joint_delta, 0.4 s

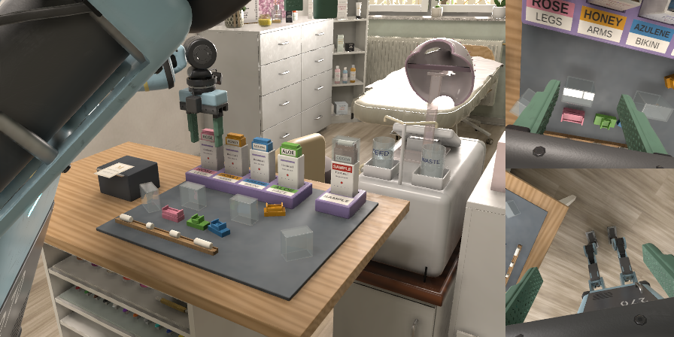R joints 154 -2 -83 55 -57 115 -112, 431 33 506, 0 0 -100, 0 -100 0, 110. L joints -23 83 56 89 84 -99 39, 352 655 166, 1 1 -100, 73 -69 0, 64. Torso joints 436. Base. Camera 288 -479 534, 14 92 -37, 99 -17 -4

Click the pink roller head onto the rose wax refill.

L479344538723447452584500 B500500500
